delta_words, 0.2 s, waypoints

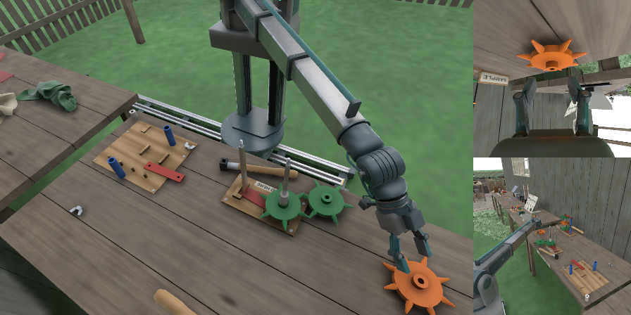R 352 616 199, 35 71 -62, 87 0 49, 58. Base. Camera 1465, -6 76 64, 100 7 0

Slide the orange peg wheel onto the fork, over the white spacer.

R right 12 down 24 near 20 B500500500
